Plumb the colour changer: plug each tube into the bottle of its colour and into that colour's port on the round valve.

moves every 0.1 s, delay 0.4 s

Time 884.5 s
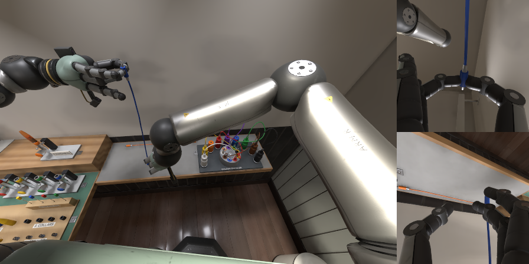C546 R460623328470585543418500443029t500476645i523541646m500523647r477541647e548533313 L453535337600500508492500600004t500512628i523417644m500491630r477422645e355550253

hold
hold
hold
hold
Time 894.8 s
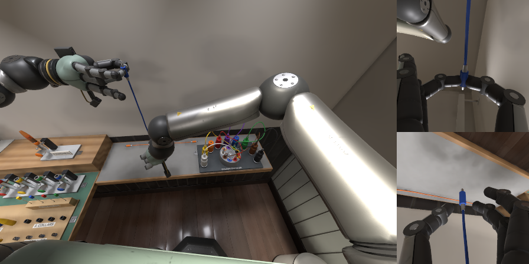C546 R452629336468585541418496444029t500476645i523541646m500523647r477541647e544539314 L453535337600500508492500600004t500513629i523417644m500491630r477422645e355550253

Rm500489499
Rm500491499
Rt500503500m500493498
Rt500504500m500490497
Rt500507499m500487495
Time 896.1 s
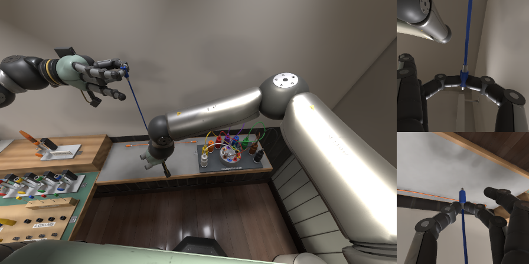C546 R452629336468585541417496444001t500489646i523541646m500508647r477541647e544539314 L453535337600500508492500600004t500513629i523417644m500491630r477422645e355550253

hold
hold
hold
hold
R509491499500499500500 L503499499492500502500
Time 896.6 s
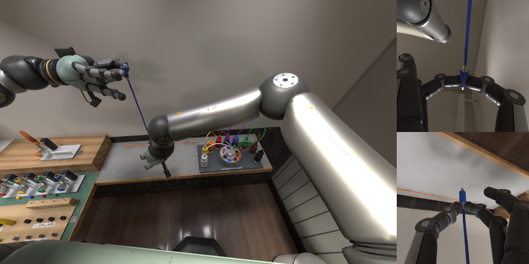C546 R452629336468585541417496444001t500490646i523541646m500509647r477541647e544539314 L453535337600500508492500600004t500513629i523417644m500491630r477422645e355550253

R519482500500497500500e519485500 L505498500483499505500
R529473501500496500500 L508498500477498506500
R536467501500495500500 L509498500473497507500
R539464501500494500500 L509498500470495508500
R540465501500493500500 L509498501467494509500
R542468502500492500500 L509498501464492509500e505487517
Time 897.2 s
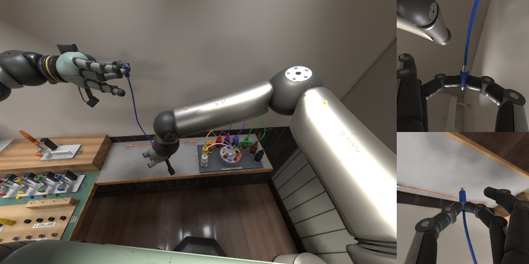C546 R458624336467586540419497441001t500490646i523541646m500509647r477541647e549536314 L455534338600505508491517598004t500513629i523417644m500491630r477422645e356550254

R544472502501491500500 L510499501462489509500
R548477502501490500500e558492480 L511504501460486510500
R551482502500488500500e558498476 L512512502459484510500
R553488503500487500500e557504473 L512519502459482510500
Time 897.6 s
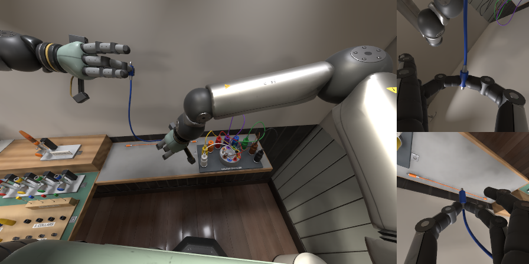C546 R474609337463585537425497434001t500490646i523541646m500509647r477541647e569527312 L458534339597521509480558579004t500513629i523417644m500491630r477422645e356547259

R553493503500486500500 L512526502459479510500
R553497503500485500500 L512532502460477509500
R554499503501485500500 L512536502462475507500
R554500503501485500500 L513539502464474506500e507497515
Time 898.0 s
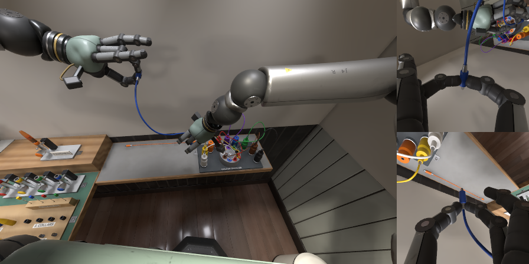C546 R492601338458585532435497424001t500490646i523541646m500509647r477541647e594524303 L461537340592538510461585534004t500513629i523417644m500491630r477422645e359541267

R552502503501486500500 L513542502465473505500e506498514
R546510503501488500500 L512544502468473504500
R538521503500490500500e514510486 L511546502470473504500
R524531502500494499500 L511546502473474504500
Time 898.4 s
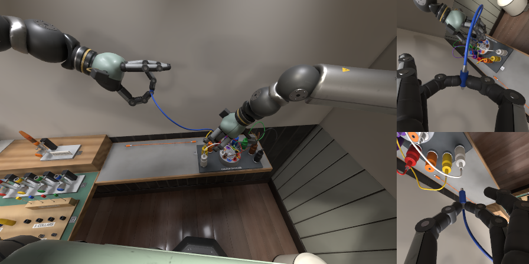C546 R518599340452585522456498410001t500490646i523541646m500509647r477541647e616528289 L466554341581557511451577459004t500513629i523417644m500491630r477422645e362539274

R512536501500497499500 L510546503476475503500
R506537500 L509546502479477500500
R503534501 L509543501482480497500
R502528502 L508542500486484496500
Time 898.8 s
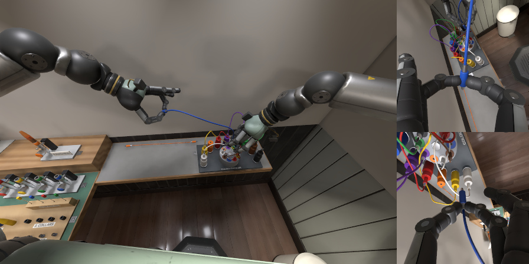C546 R536606342448584514471498404001t500490646i523541646m500509647r477541647e626534279 L471574343572568512474543413004t500513629i523417644m500491630r477422645e365539281

R501523503 L508540501490488495500
R501519503 L507536501494493493500e501515500
R501516504 L506531501499497493500
R500515503 L505527501502499493500
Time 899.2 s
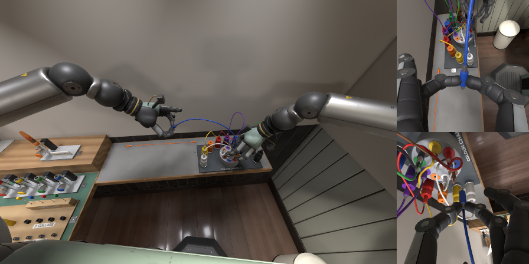C546 R539622342449585513473498404001t500490646i523541646m500509647r477541647e627540280 L476594344569571512504513401004t500513629i523417644m500491630r477422645e367545286

R500513503501500500500 L504522500502500493500
R501508501 L502511500
L500503499
hold
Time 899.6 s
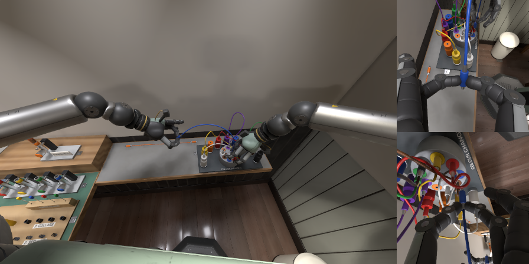C546 R539630344449585513473499404001t500490646i523541646m500509647r477541647e626545282 L479610345574566514514505401004t500513629i523417644m500491630r477422645e367552286

R500499499
hold
hold
hold
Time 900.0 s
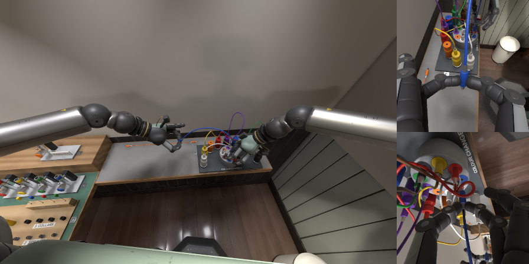C546 R539633345449585514473499404001t500490646i523541646m500509647r477541647e626547283 L479615345577562515515505401004t500513629i523417644m500491630r477422645e367556285

R499499499 L500498499500500499500
hold
hold
hold
R500505497e498501502
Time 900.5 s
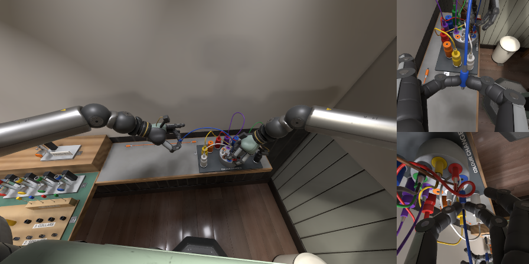C546 R539633345449585514473499404001t500490646i523541646m500509647r477541647e626547283 L479615345577562515515505401004t500513629i523417644m500491630r477422645e366556285

R500510496e499503502
R500510496e499503502 L500499499
R500507497
R500505498
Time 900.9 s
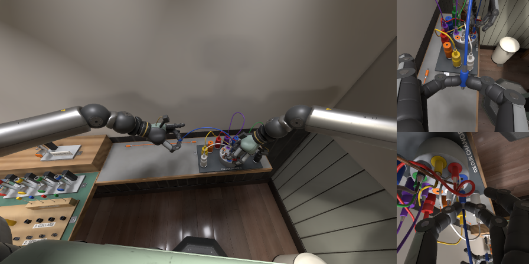C546 R539633345449585514473499404001t500490646i523541646m500509647r477541647e625547283 L479614345578561515515505401004t500513629i523417644m500491630r477422645e366556285

R500503500
R501501502
R503499505
R503499506
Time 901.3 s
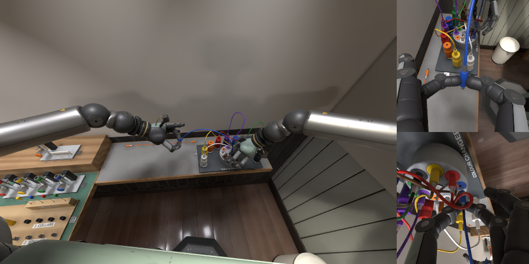C546 R539637344449585514473499404001t500490646i523541646m500509647r477541647e625547284 L479614345578561515515505401004t500513629i523417644m500491630r477422645e366556285

R503499506
R503499506
R502499505
R501497502
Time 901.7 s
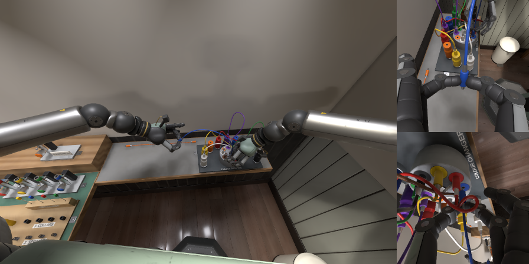C546 R540638346449585514473499404001t500490646i523541646m500509647r477541647e625548284 L479614345578561515515505401004t500513629i523417644m500491630r477422645e366556285

R500495499
R499494495
R498493491
R498493490
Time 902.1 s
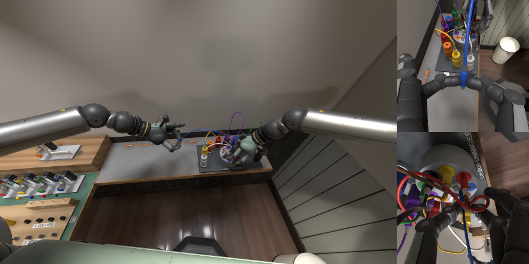C546 R541638349449585514473499404001t500490646i523541646m500509647r477541647e624548285 L479614345578561515515505401004t500513629i523417644m500491630r477422645e366556284

R498495492
R499497495
hold
hold
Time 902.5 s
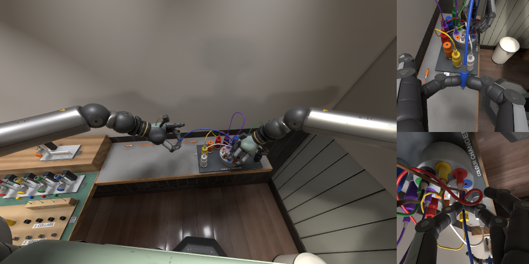C546 R540635347449585514473499404001t500490646i523541646m500509647r477541647e625547284 L479614345578561515515505401004t500513629i523417644m500491630r477422645e366556284

R499503500499500501500
R498506500
R499506499499500500500
R500505499
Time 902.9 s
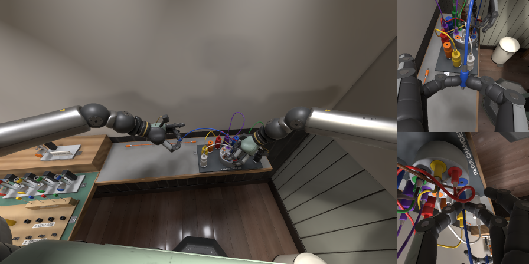C546 R540635345449585514473499404001t500490646i523541646m500509647r477541647e625547283 L479614345578561515515505401004t500513629i523417644m500491630r477422645e366556285

R500504499 Lt500483489m500527478
R500504498
R500503499
R500502499
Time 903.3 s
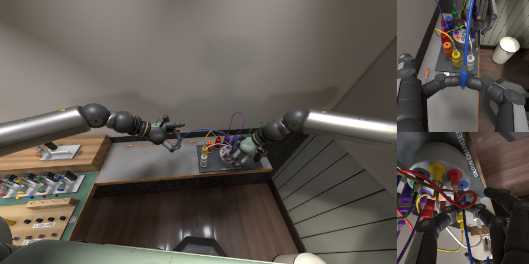C546 R539637345448585512473498404001t500490646i523541646m500509647r477541647e625548284 L479614345578561515515505401004t500513629i523417644m500491630r477422645e366556284

R500503499
R500504499
Rt500500499m500496498
Rt500499499m500493497
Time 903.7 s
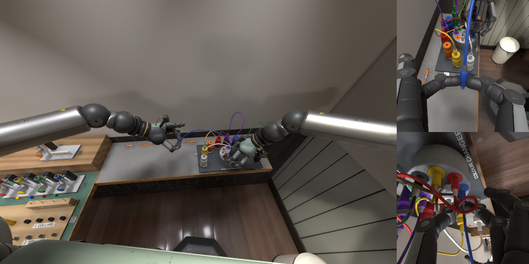C546 R539639346448585512473498404001t500490645i523541646m500509647r477541647e624549285 L479614345578561515515505401004t500512629i523417644m500491630r477422645e366556285

Rm500489495
Rt500502498m500487494
R501502498t500505498m500486494
Rt500508498m500486495
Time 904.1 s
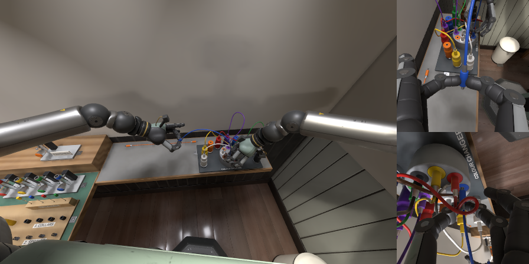C546 R539639346448585513473498404002t500490645i523541646m500510647r477541647e624549285 L479614345578561515515505401004t500512629i523417644m500491630r477422645e366556285

hold
hold
hold
hold
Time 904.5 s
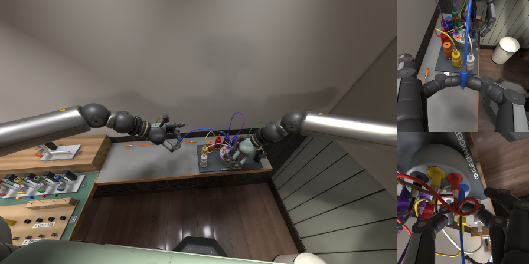C546 R539639346448585513473498404002t500487645i523541646m500506645r477541647e624549285 L479614345578561515515505401004t500512629i523417644m500491630r477422645e366556285

R502502497501500500500
R503502497
R503501497501500499500
hold
R501501498
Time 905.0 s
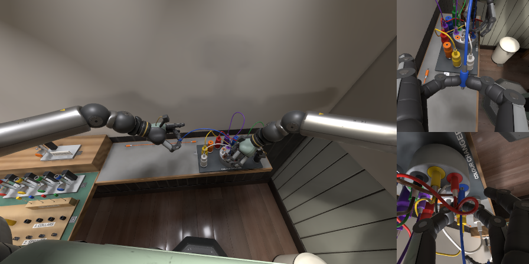C546 R539639346448585513473498404002t500487646i523541646m500506646r477541647e624549285 L479614345578561515515505401004t500512629i523417644m500491630r477422645e366556285

hold
hold
hold
hold
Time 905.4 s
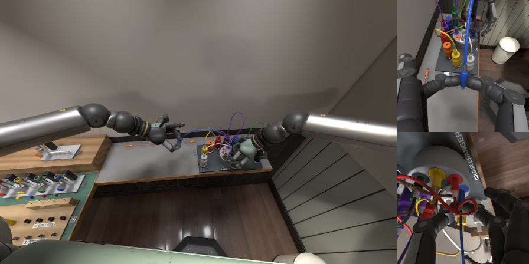C546 R539639345449585514473500404002t500487646i523541646m500506646r477541647e625549284 L479614345578561515515505401004t500512629i523417644m500491630r477422645e366556285

hold
hold
hold
hold
R501500498
R501499498
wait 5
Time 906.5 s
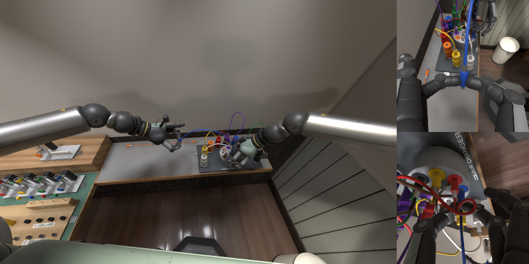C546 R540639345449585514473499404002t500487646i523541646m500506646r477541647e625549284 L479614345578561515515505401004t500512629i523417644m500491630r477422645e366556285

hold
Rt500510496i500551491m500489495r500551491
Rt500518491i500555489m500478488r500555488
Rt500524487i500538491m500469480r500538491
Ri500505498r500506498
Ri500499500r500493504
Ri500502499r500494503
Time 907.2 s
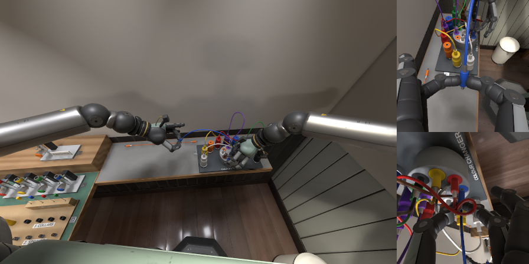C546 R540639345449585514473499404002t500487646i523552648m500507646r477552648e625549284 L479614345578561515515505401004t500512629i523417644m500491630r477422645e366556285

Ri500505497r500496502
Ri500505497r500495502
Ri500499500r500490504
Ri500492505r500487506
